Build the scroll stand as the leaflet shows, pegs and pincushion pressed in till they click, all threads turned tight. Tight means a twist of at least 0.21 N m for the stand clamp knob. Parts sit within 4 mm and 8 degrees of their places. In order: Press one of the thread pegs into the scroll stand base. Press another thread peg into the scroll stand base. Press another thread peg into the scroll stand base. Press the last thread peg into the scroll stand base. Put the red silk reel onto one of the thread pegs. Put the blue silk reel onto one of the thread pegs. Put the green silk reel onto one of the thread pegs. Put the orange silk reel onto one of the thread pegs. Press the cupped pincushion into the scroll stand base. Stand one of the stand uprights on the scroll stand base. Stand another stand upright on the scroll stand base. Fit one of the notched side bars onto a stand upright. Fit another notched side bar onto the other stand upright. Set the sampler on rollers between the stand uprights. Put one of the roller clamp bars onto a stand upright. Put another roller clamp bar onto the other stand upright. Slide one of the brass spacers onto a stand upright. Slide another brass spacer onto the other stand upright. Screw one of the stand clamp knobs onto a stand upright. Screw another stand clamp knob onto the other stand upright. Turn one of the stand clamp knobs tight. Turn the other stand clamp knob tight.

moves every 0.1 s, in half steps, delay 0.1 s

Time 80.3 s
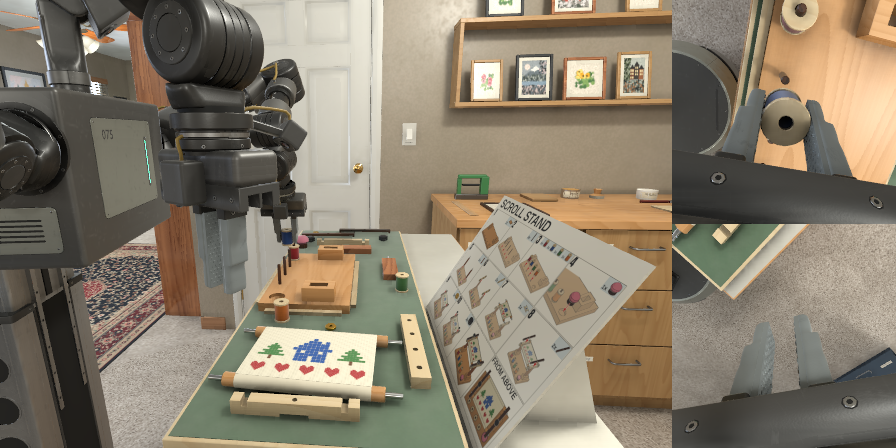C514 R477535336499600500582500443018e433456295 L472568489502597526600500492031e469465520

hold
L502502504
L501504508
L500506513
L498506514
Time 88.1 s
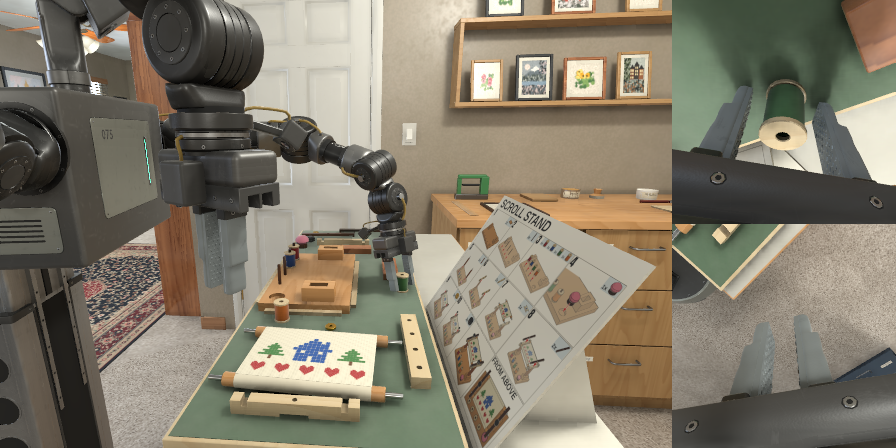C514 R477535336499600500582500443018e433456295 L545591462517596480576501565046e480503503

L499500502500500500469
hold
hold
hold
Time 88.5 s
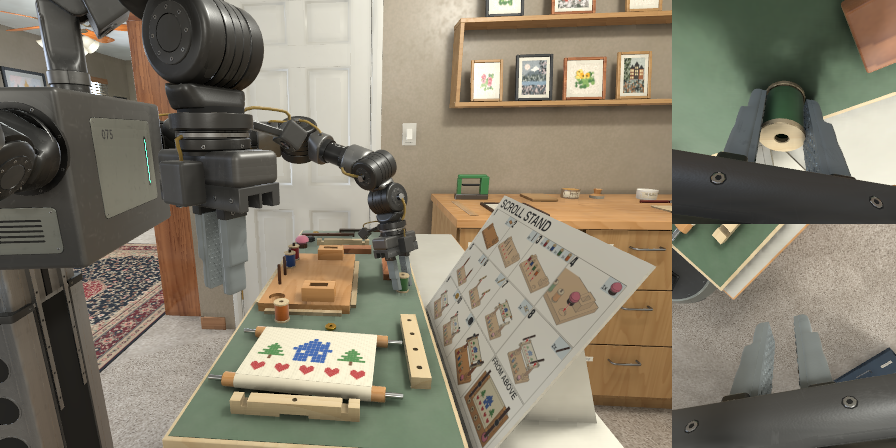C514 R477535336499600500582501443018e433456295 L545591462517596480576500565029e480503503

L500500500
L496496502500502500500
L472478505502512501500e495468527
L443460512503524500500
L422452516504532501500
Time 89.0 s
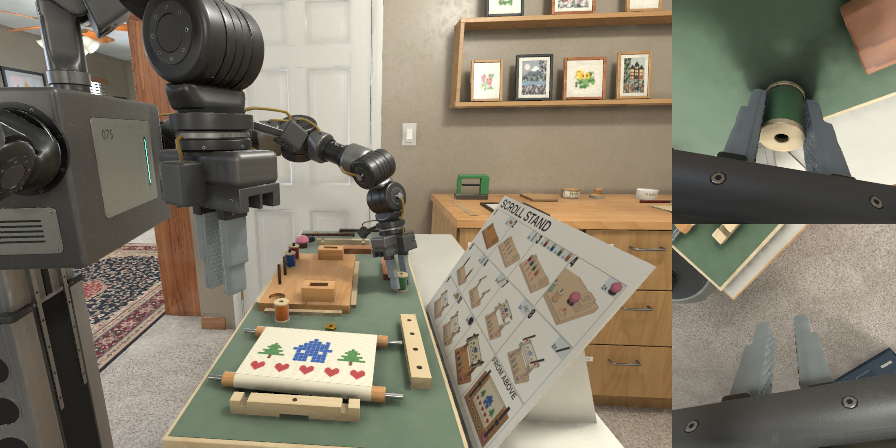C514 R477535336499600500582501443018e433456295 L542589462516597480578500562029e480500505

L412458518503534503500
L409466518502536504500
L409472518502538504500e477456559
L408472517500538503500
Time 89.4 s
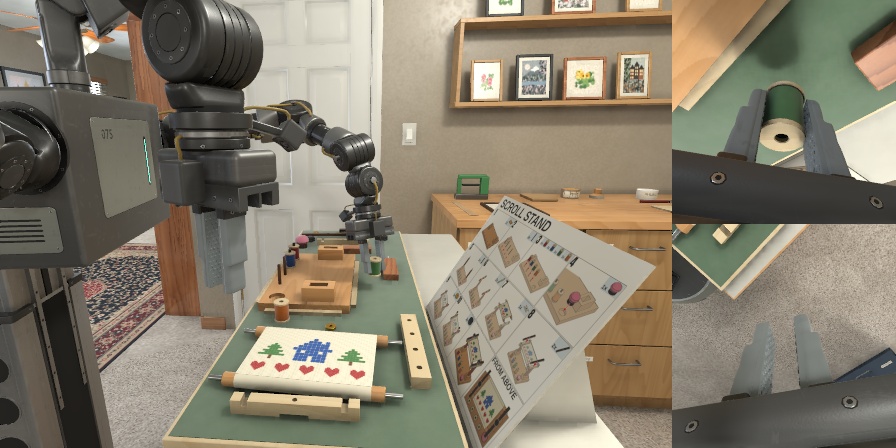C514 R477534336499600500582501443018e433456295 L525581466511597479590499543029e476490520

L407472518502538501500
L407472518500538503500
L407472518500538503500
L407474518500538503500e471468544
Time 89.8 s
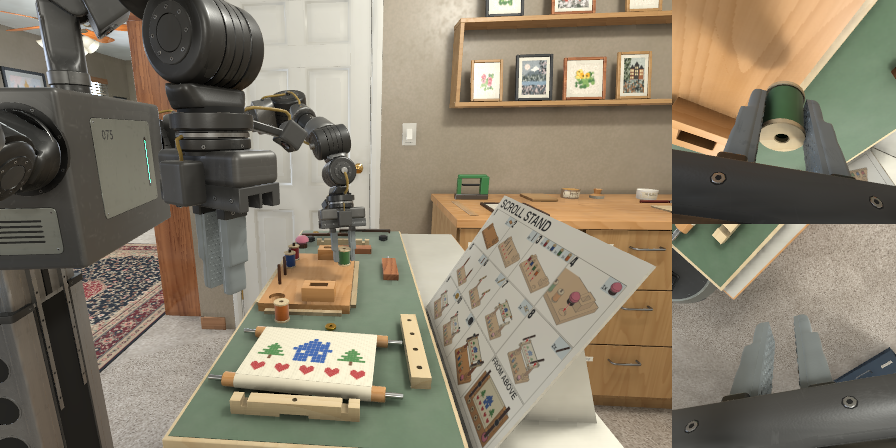C514 R477534336499600500582501443018e433456295 L504575470503597478599500514029e469481534

L409474518499538502500e470468542
L412474518497536503500
L416476516497534503500
L426478514499530502500
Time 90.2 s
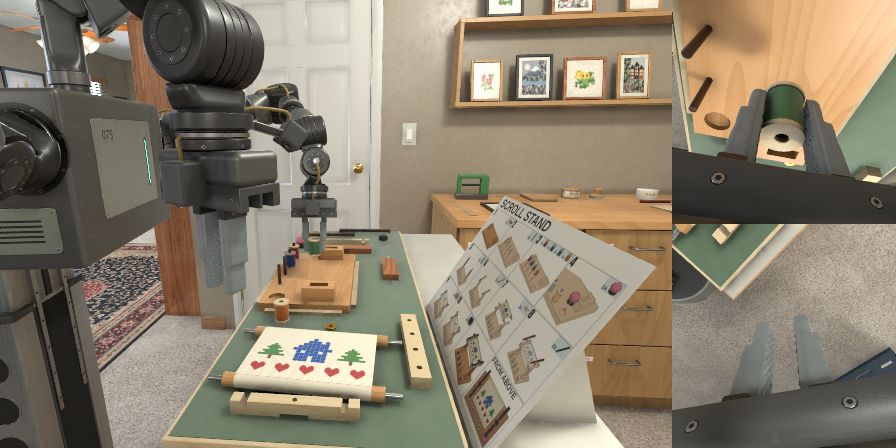C514 R477535336499600500582501443018e433456295 L488570474498597477600500491029e465477541

L436482511499526502500
L448486509499522502500
L460488508499516502500
L474492507499510502500
